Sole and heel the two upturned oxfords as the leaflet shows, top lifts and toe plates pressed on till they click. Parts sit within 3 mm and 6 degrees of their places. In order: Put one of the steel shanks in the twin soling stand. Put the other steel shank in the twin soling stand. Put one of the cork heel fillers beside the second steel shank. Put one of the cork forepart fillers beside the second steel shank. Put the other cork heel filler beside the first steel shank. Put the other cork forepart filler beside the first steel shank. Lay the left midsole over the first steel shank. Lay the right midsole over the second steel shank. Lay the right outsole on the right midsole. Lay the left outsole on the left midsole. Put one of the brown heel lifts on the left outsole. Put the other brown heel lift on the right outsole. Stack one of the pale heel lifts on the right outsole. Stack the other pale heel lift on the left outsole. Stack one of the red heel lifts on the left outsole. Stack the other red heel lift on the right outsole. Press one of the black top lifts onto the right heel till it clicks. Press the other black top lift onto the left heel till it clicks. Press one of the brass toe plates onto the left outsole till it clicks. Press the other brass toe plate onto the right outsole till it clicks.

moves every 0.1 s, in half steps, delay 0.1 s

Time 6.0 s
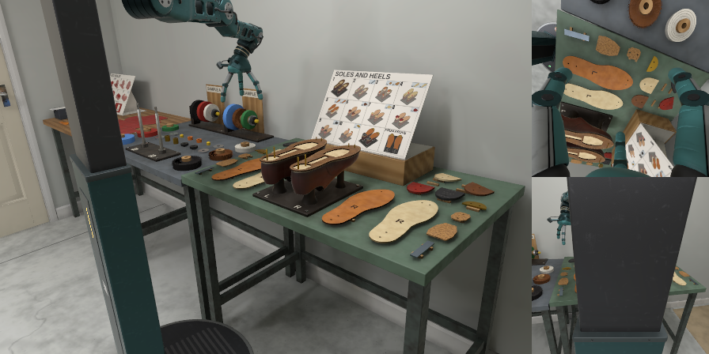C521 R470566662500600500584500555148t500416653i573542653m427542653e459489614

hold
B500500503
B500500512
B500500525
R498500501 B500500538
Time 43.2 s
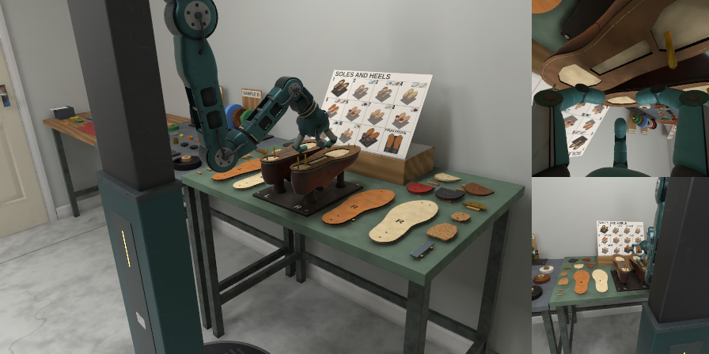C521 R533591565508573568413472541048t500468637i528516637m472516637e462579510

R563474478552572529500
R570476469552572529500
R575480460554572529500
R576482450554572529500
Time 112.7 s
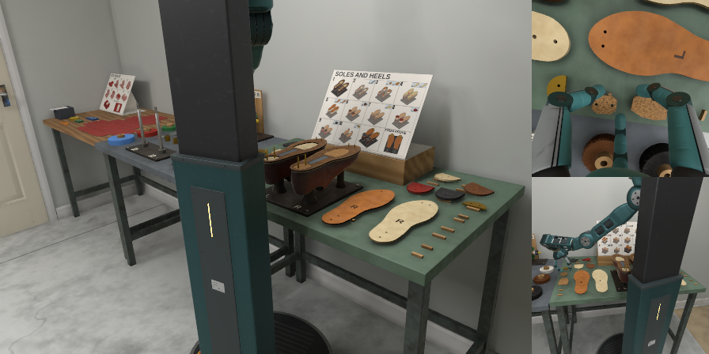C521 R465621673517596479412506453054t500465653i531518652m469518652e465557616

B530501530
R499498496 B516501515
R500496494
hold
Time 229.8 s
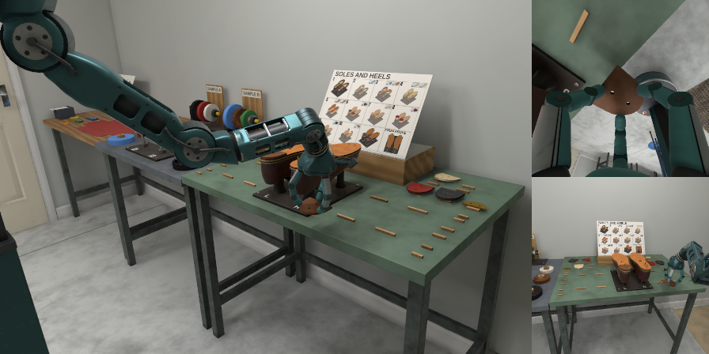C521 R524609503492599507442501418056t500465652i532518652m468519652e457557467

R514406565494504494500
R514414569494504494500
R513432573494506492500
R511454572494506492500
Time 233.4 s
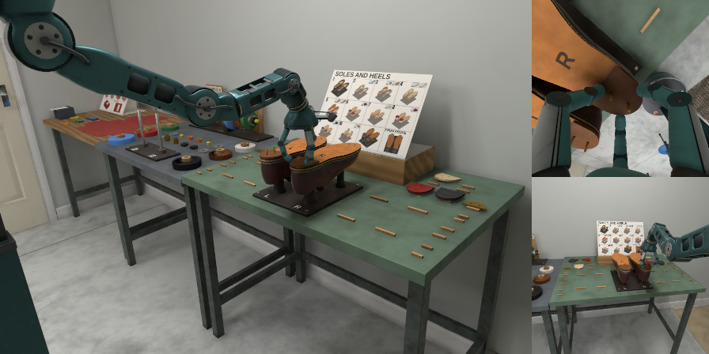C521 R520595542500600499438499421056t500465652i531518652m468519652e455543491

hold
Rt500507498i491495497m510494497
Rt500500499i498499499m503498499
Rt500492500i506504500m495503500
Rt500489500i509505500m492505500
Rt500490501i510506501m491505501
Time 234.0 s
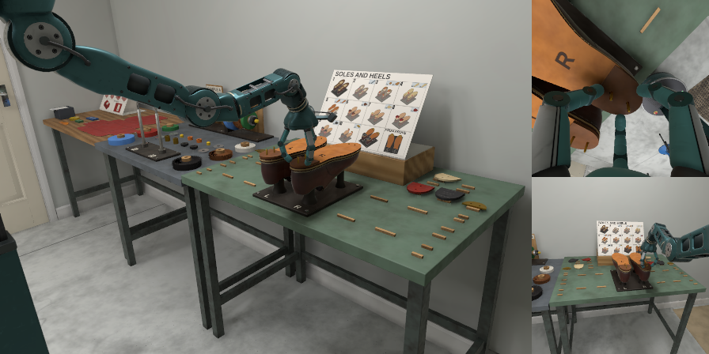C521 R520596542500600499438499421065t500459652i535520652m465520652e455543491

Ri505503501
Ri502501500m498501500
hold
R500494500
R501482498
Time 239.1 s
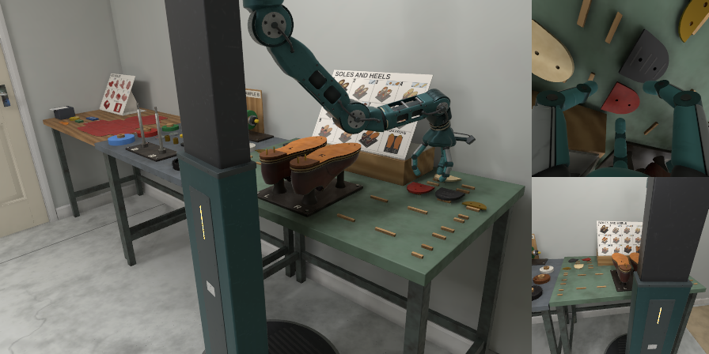C521 R632622563490599493427488433077t500453652i540523652m460523652e562566545

B537500495
B530500495
B523500497
B516500497
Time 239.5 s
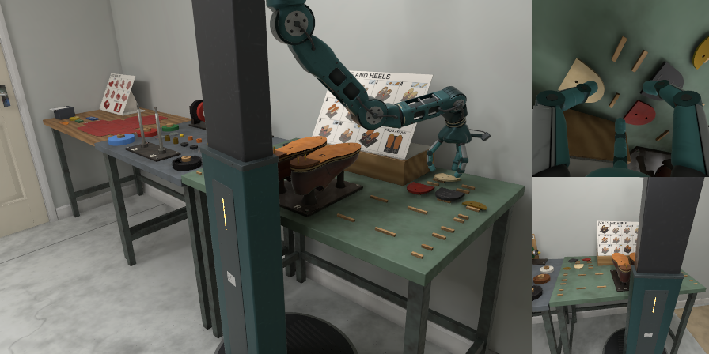C521 R645622570489599493426488434077t500453652i540523652m460523652e573566552

B509500498
hold
hold
hold
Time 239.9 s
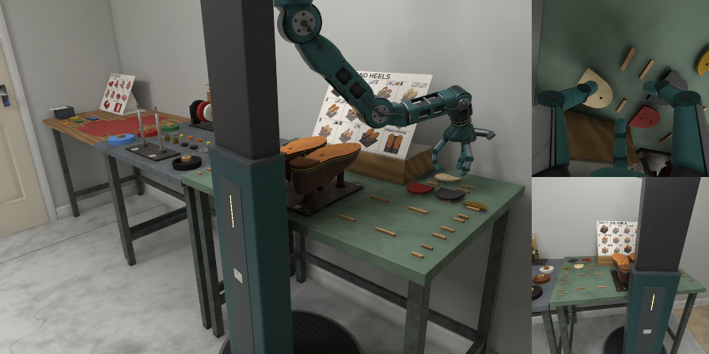C521 R648621571489599494426488434077t500453652i540523652m460523652e575566553

hold
hold
R503500511t500502500i498499500m502499500
R503500524t500505499i494497499m506497499
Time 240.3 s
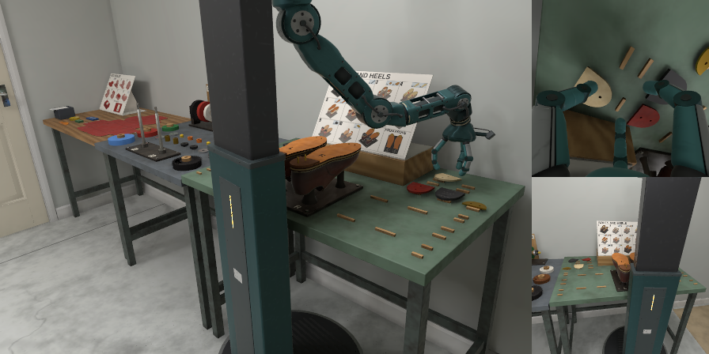C521 R648621571490599494426488434077t500453652i540523652m460523652e575566553

R503500545499498502500t500518496i478487494m522487494
R503502559501498504500t500503500i497498500m504498500
R502512555t500497501i504502501m496502501
R503524537499500502500
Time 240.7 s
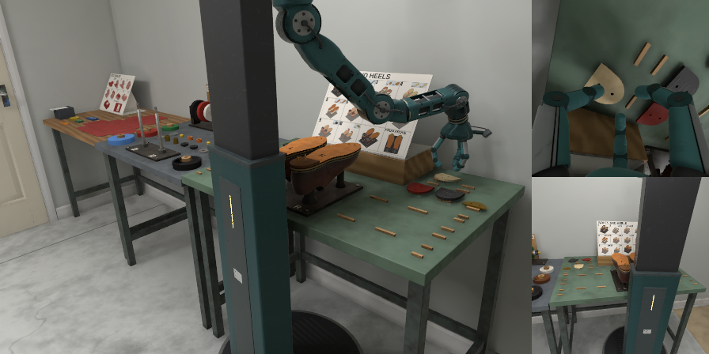C521 R648622581488599494427487433052t500463651i529517650m471516651e578562559

R501532517
R501534504
R500530500
R500518500
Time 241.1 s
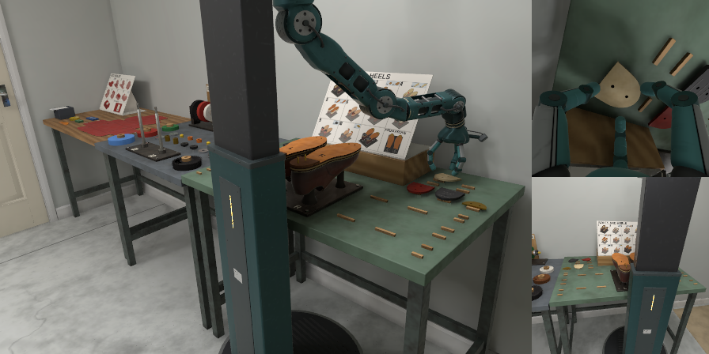C521 R648629585487599493427486433069t500457652i537521652m463521652e580561560

R500508500
hold
hold
hold
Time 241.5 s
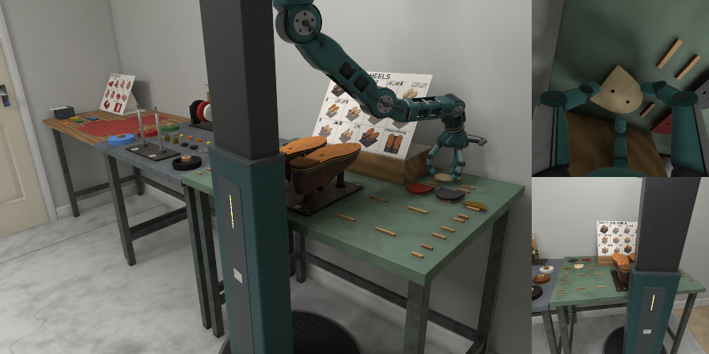C521 R649630584487599493427486433069t500457652i537521652m463521652e580561560

R500506500499500498500
R500510500499502496500
hold
hold
hold
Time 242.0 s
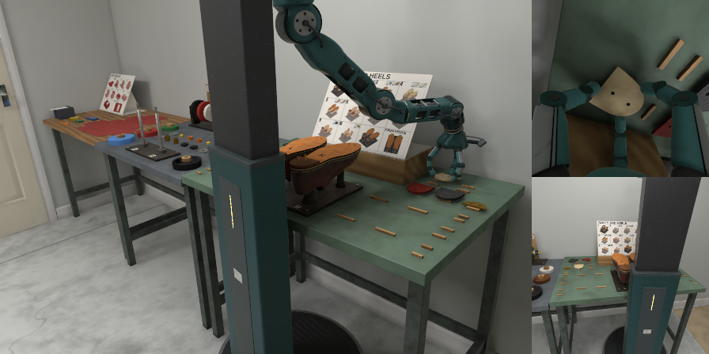C521 R649631585489599493426487434069t500457652i537521652m463521652e579562560

Rt500505500i496498500m504498500
hold
Rt500505500m504498500
Rt500505500i496498500m504498500
Rt500505500m504498500
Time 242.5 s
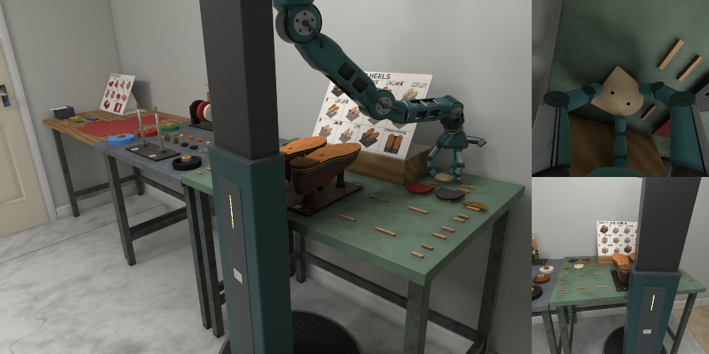C521 R649631584489599493426487434061t500462652i534520652m466520652e579562560

Rt500505500i496498500m504498500
Rt500505500i496498500m504498500
Rt500502500i498499500m502499500
Rt500506498i493496498m507496498
R498504499t500509497i488493496m512493496
Rt500511497i487493496m513492496
Rt500511497
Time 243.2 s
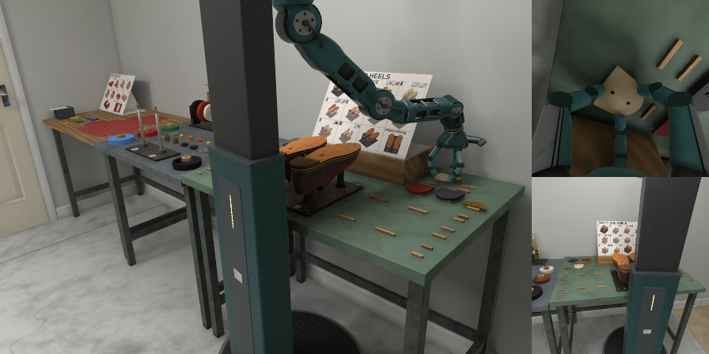C521 R649631584489599493426487434056t500465653i532519652m468519653e579562560

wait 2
R500498500
R500492500
R500482500
R503474497
R515462484
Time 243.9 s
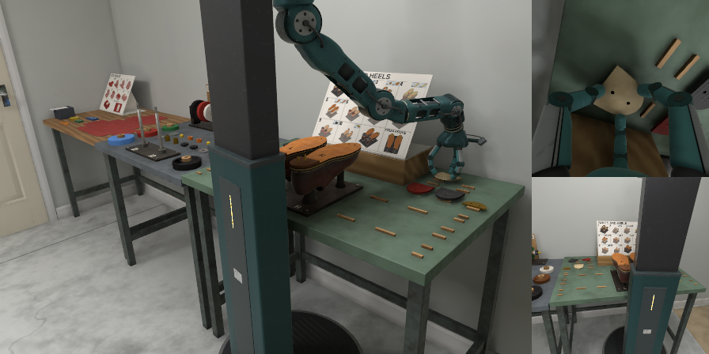C521 R649629584489599493426487434056t500465653i532519652m468519653e578562560

R527456473
R528468469
R523488474
R512498487
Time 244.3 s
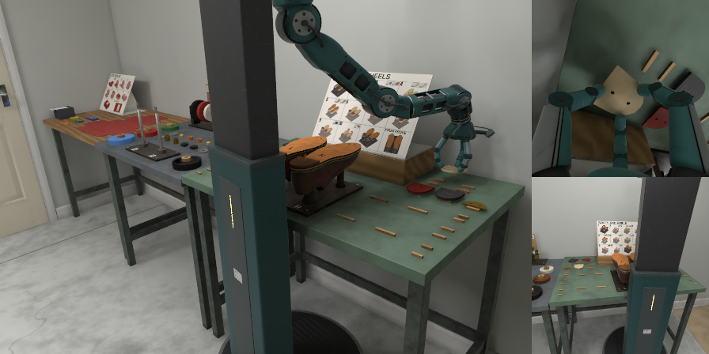C521 R653622579489599493426487434056t500465653i532519652m468519653e583558558

R505498497
hold
hold
hold
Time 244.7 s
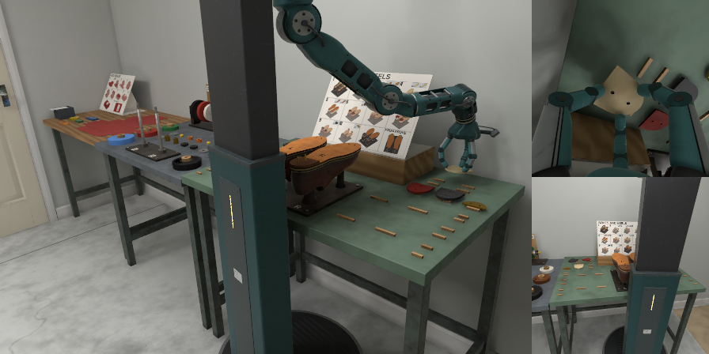C521 R654622578489599493426487434056t500465653i532519652m468519653e583558557

B495500501
B486500502
B476500503
B467500505
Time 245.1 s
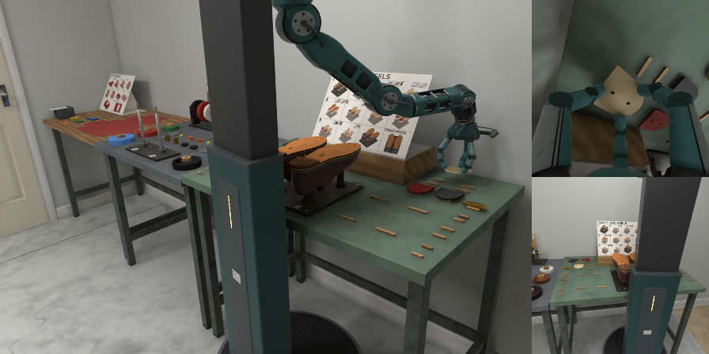C521 R652622577489599493426487434056t500465653i532519652m468519653e579558555

R493494496501500498500 B458500507
B450500508
B444500508
B438499509
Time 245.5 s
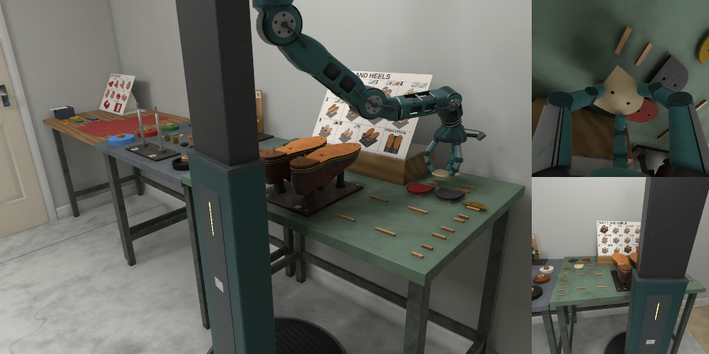C521 R635622569489599493427487432056t500465653i532519652m468519653e561558545

B434499511
B431499510
B430499508
B429499509
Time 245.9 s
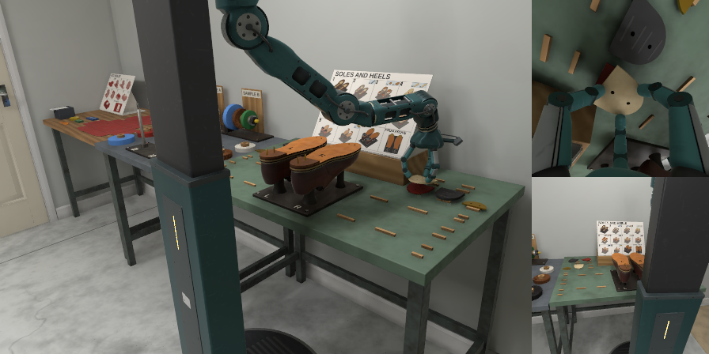C521 R611622556490599492429487430056t500465653i532519652m468519653e537558530

B431499509
B434499509
B438500508
B444500507
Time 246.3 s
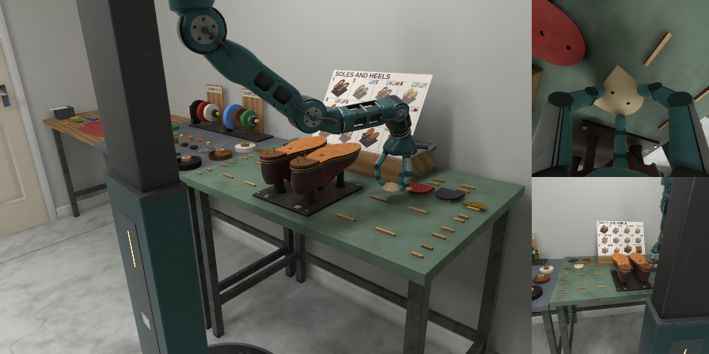C521 R589622544490599492431488428056t500465653i532519652m468519653e520558518

B451500507
B459500507
B467500505
B477500504
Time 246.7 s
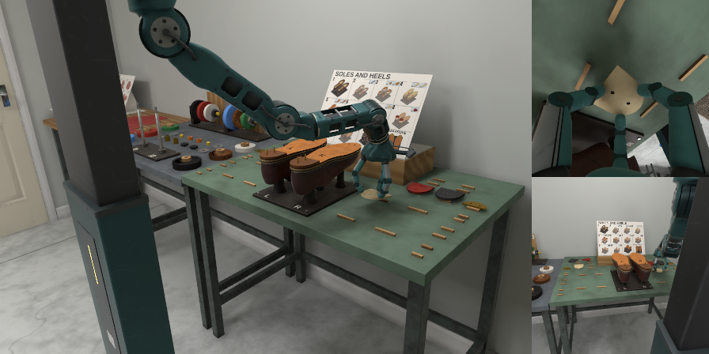C521 R570621532490599492433488427056t500465653i532519652m468519653e500558504

B487500503
hold
hold
hold
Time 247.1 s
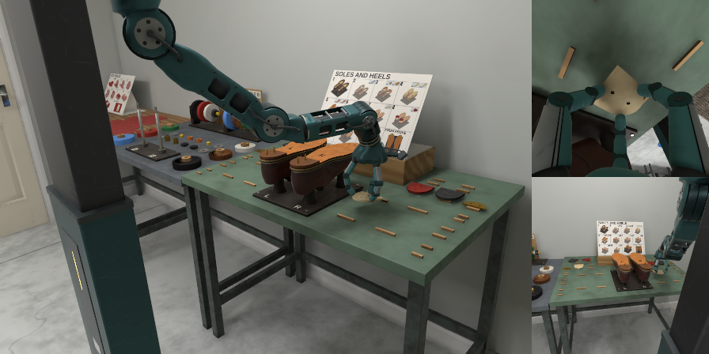C521 R566621530490599492433488427056t500465653i532519652m468519653e497558503

hold
hold
R490486499
R484472499501500498500
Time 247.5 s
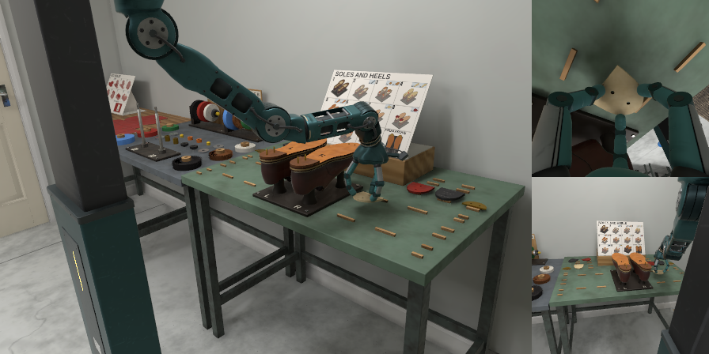C521 R566621531490599492433487427056t500465653i532519652m468519653e497559503

R470448501502498499500
R454426500503496497500
R442410499503496497500
R432406498503496497500
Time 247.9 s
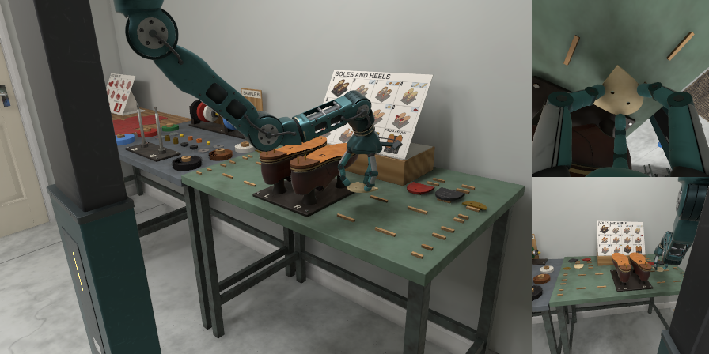C521 R561611531492600493434490426056t500465653i532519652m468519653e491564502

R428406497506496495500
R424412495506496495500
R421432492505494497500
R421454492505494497500
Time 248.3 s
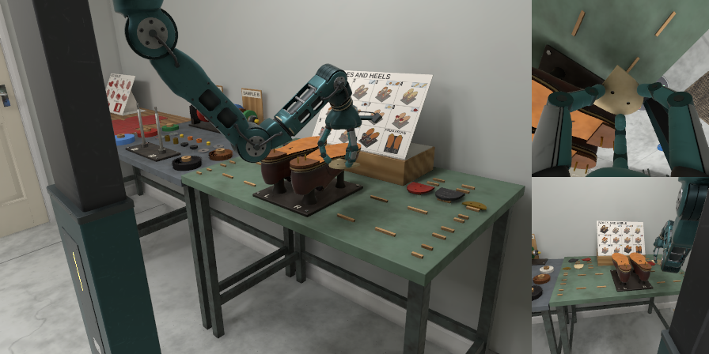C521 R546592530497600497436496424056t500465653i532519652m468519653e484570500

R435476493
R458492495502498499500
R480500498
hold
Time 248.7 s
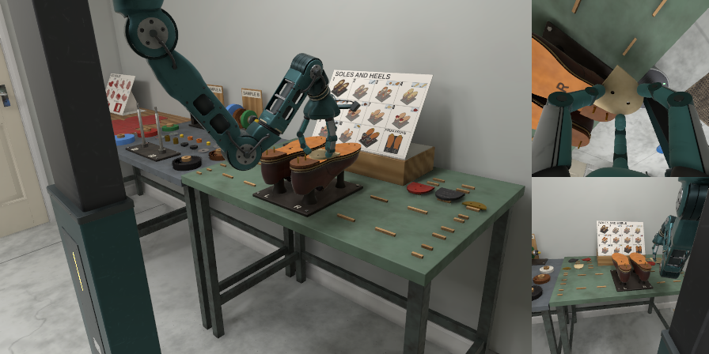C521 R532586529500600500438500422056t500465653i532519652m468519653e478575499

R500500500
hold
hold
R493500508
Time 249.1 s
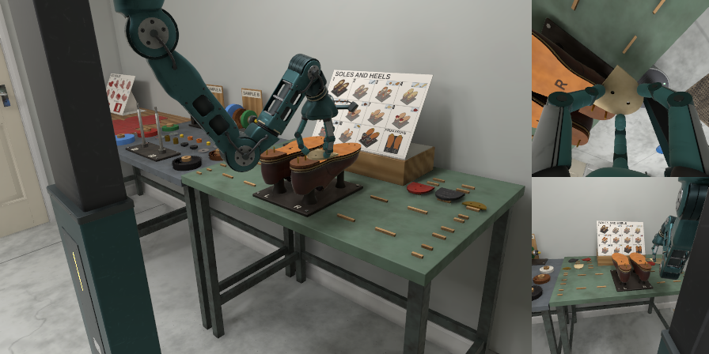C521 R532586529500600500438500421056t500465653i532519652m468519653e477575499

R484500518
R469500534
R458500548
R455504551500498500500
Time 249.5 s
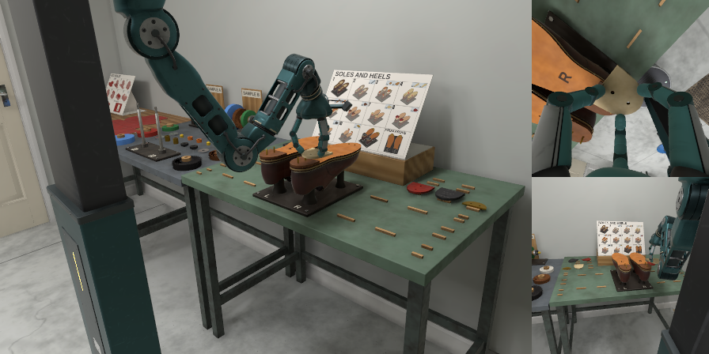C521 R526586535500600500438500422056t500465653i532519652m468519653e474576502

R459508546
R472510529
R487512515
hold
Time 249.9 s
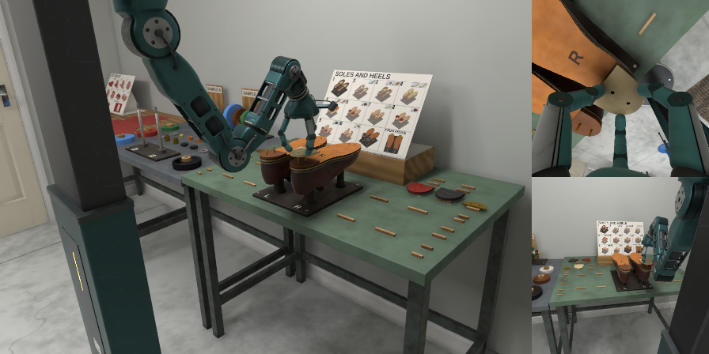C521 R520588542500600500439500421056t500465653i532519652m468519653e470577504

hold
hold
R500500500
hold
R500504500498500499500
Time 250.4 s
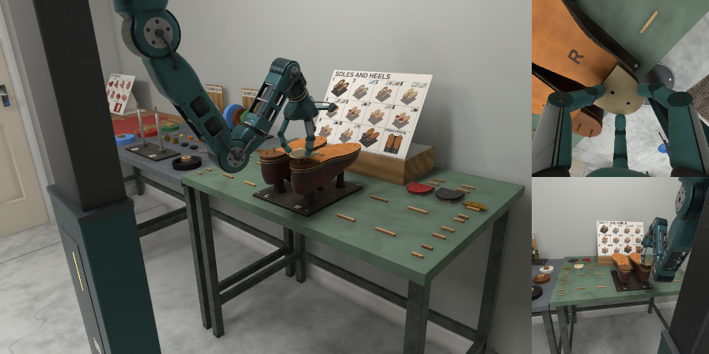C521 R520588542500600500439500421056t500465653i532519652m468519653e469577504

R498510499
R498512499
R500510500500502500500
R500506500
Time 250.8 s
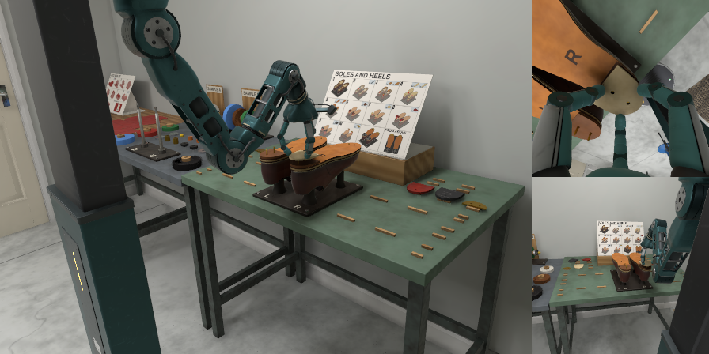C521 R520590542500600499438499421056t500465653i532519652m468519653e468578504

hold
hold
hold
R500506500
R500514500
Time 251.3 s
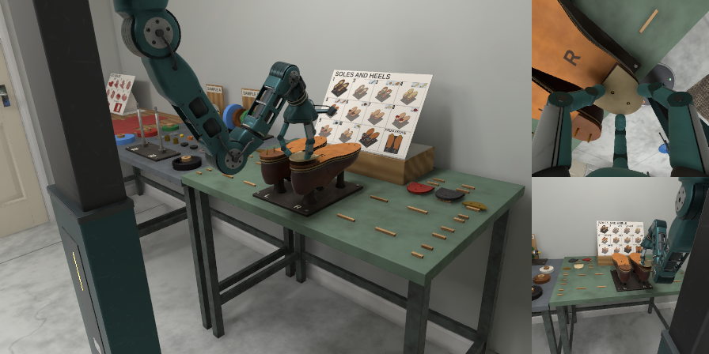C521 R520591542500600500438500421056t500465653i532519652m468519653e468578503

R500516500
R500514500
hold
hold
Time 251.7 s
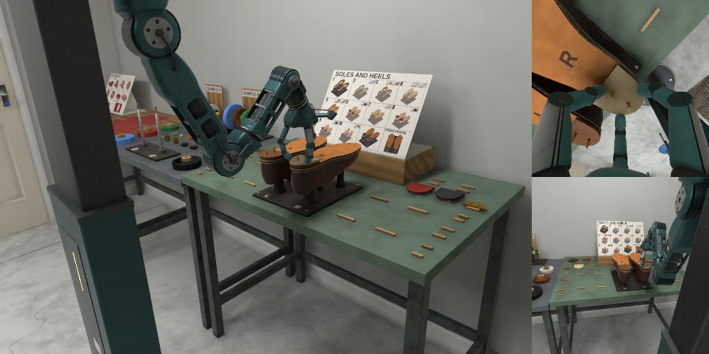C521 R520594542500600500438500421056t500465653i532519652m468519653e466579503

hold
Rt500509497i489494496m512493496
Rt500501498i496498498m504497498
Rt500493500i504502500m496502500
Rt500490500i507504500m493504500
R500500500t500490501i508504501m492505501
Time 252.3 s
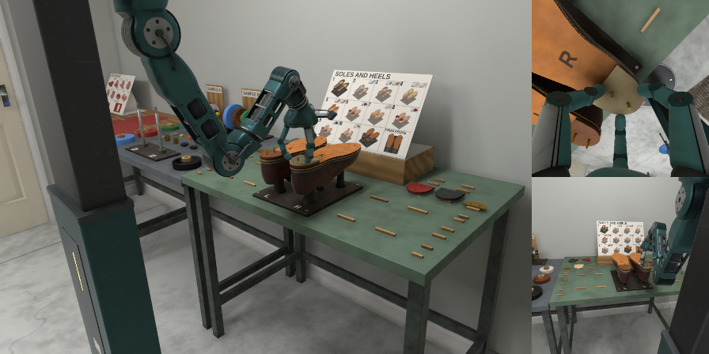C521 R520594542500600500438500421059t500462652i533519652m467519652e466579502

Rt500495500i505503500m495503500
Ri502501500
hold
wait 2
R499486502500498500500t500494500i505503500m495503500
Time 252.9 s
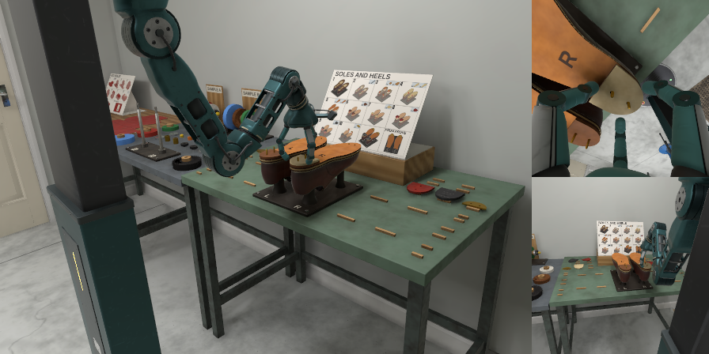C521 R520594542500600499438500421074t500455652i539523652m461523652e466579502

R499472510500496500500t500491500i507504500m493504500
R496466541500490500500
R493470569498480501500t500496500
R502482589486460490500
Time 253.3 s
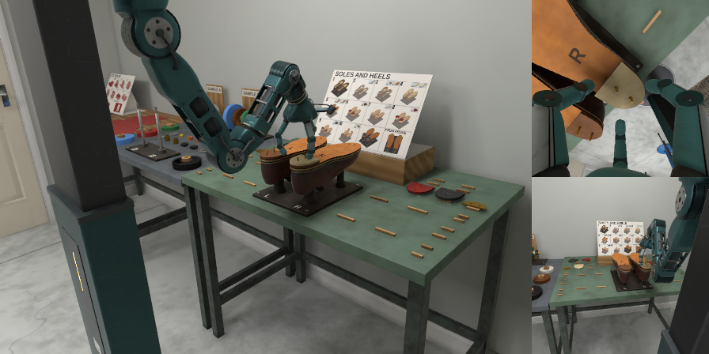C521 R519589548500600499442499418088t500447652i545526652m455526652e471576508

R515494595477440474500
R524498587471428464500
R529494576469426457500
R530488572468424455500
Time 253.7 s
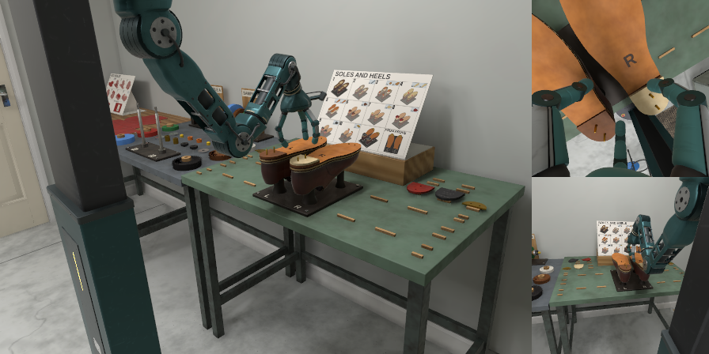C521 R522587564517598487475492403090t500447652i546526652m454526652e472571518

R528484573468424455500
R523480580468424455500
R516480584468424455500
R506478590467422456500
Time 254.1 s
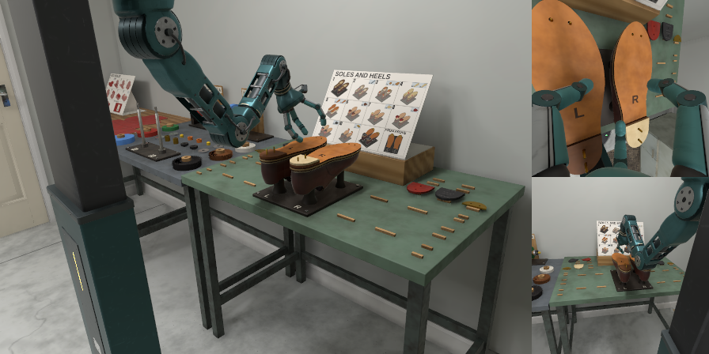C521 R530583582560579487528464411090t500447652i546526652m454526652e467566530

R497478593465422456500
R485478596465422456500
R474482597465422458500
R461486599464422460500
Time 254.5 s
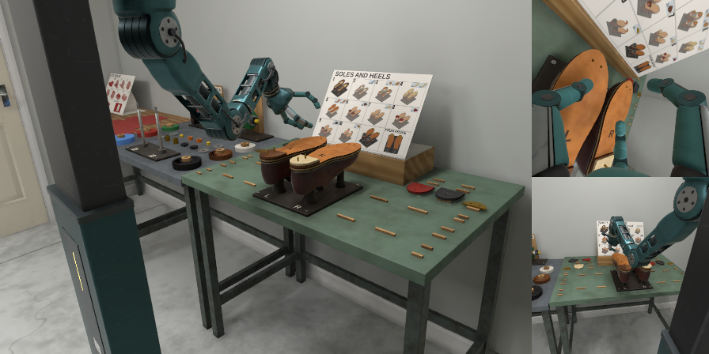C521 R529578603583555511552432448090t500447652i546526652m454526652e462564536

R451490598464422460500
R440498594464422460500
R430502591464422462500
R417510585464422462500
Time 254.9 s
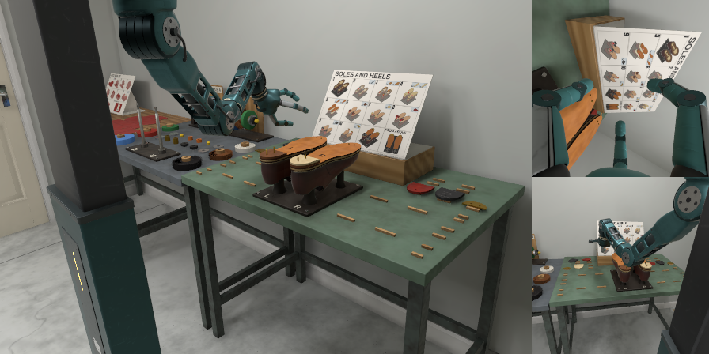C521 R518576624580538546543410499090t500447652i546526652m454526652e457562541

R409516579463422464500
R402526568461420463500
R398532559461422463500
R394542547459422464500
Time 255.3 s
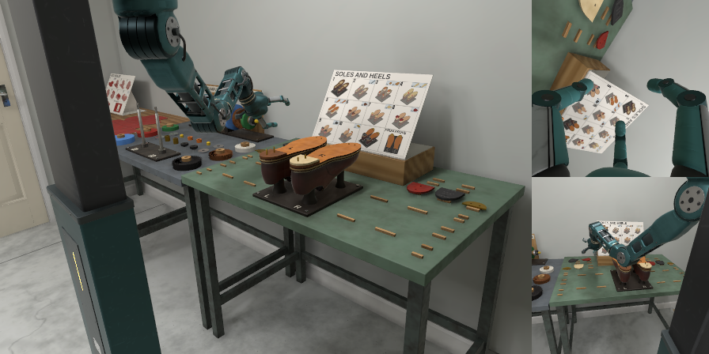C521 R498580641555536575506408540090t500447652i546526652m454526652e451561544

R391544535459422464500
R390550523458422466500
R395556509458424466500
R399560496456424466500
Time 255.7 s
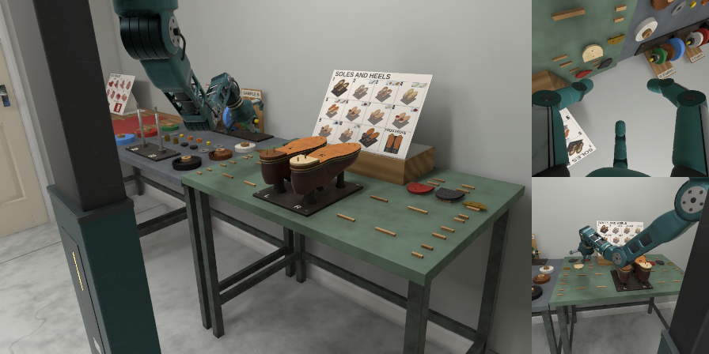C521 R474591648520552583456429555090t500447652i546526652m454526652e445560546

R402562485456424466500
R408562472456422468500
R417562462454424467500
R429562453454426467500
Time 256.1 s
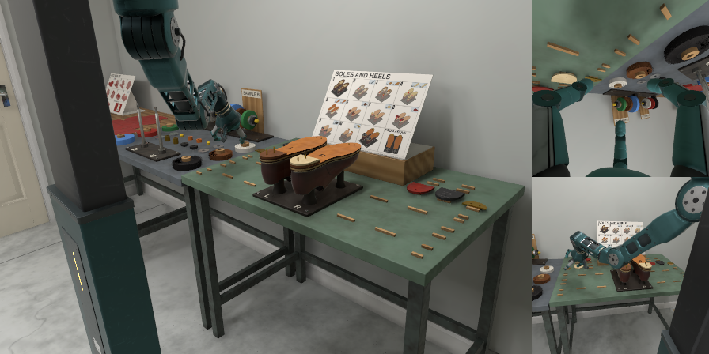C521 R453604644493575565415460536090t500447652i546526652m454526652e438559547

R437558447454426467500
R448552438452424466500
R459546435452426466500
R472536441457436470500
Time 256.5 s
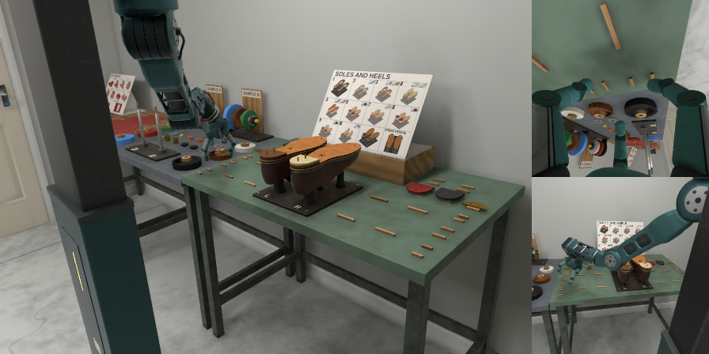C521 R440617631488595529401489492090t500447652i546526652m454526652e432559547

R482526450462446474500
R490516464472462481500
R496510478483476488500
R499504489493488496500
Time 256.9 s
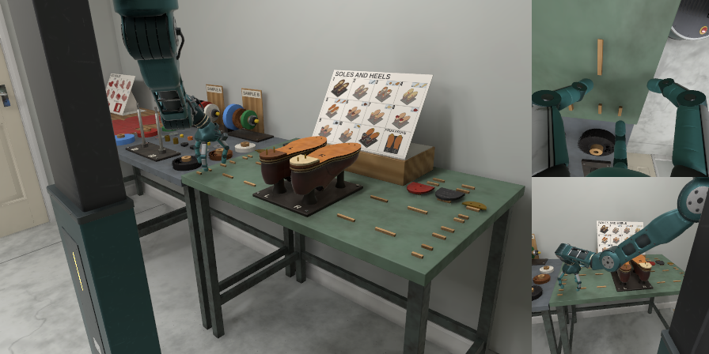C521 R437622621499600502408500460090t500447652i546526652m454526652e429558547

hold
hold
R500500500
B501500500
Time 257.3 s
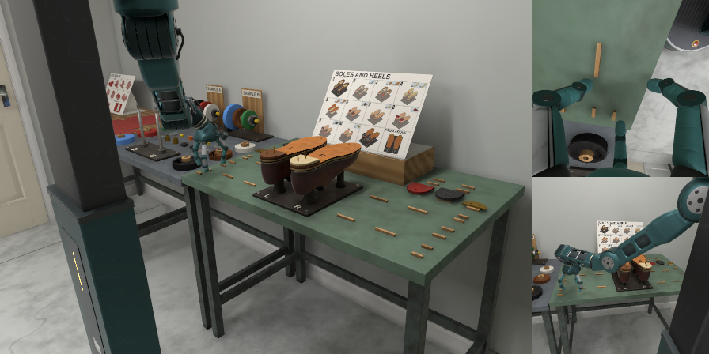C521 R437622620500600501410500457090t500447652i546526652m454526652e429559547

B506500501
B514500501
B525500502
B536500502
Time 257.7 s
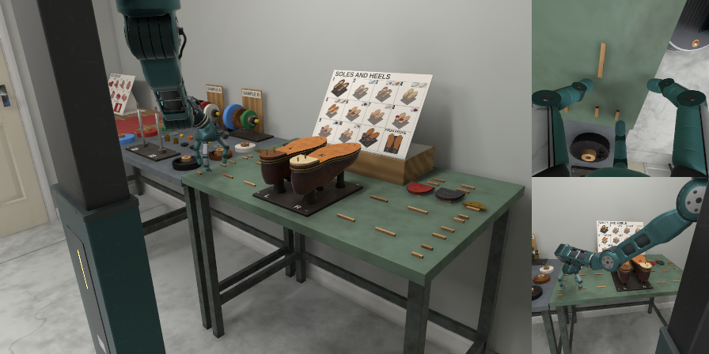C521 R439622622500600501410501457090t500447652i546526652m454526652e430559549

B546500503
B553500504
B560500505
B564500505
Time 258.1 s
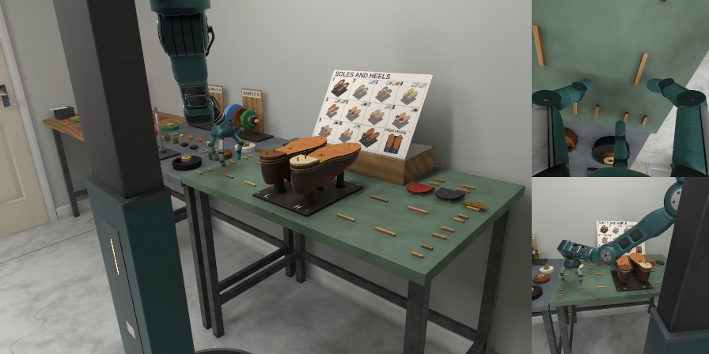C521 R456622638500600501410500456090t500447652i546526652m454526652e448559565

B568500505
B570500505
B570500505
B567500505
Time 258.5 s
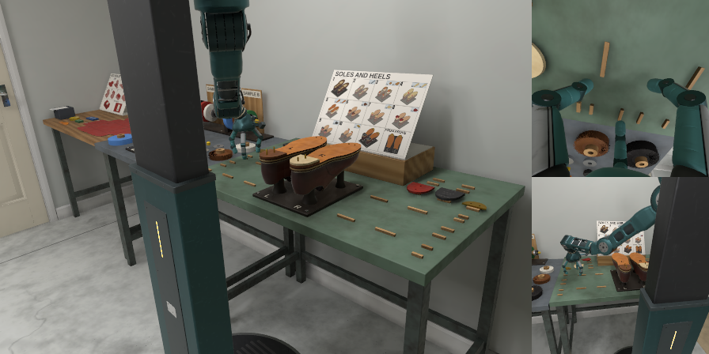C521 R476623658500600501411500455090t500447652i546526652m454526652e469559584

B563500505
B558501505
B552500504
B544500502
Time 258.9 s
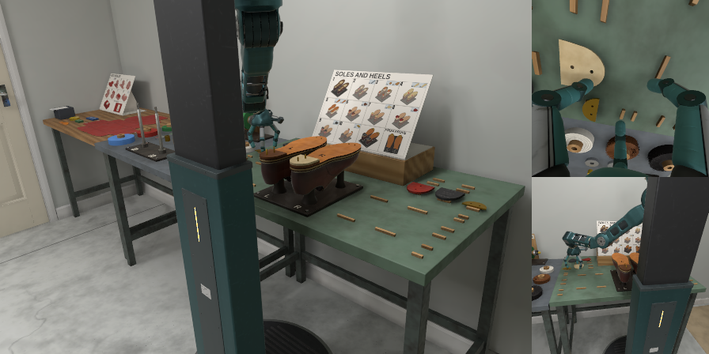C521 R492623675500600501412500453090t500447652i546526652m454526652e487559601

B534500501
B524500503
B514500501
hold
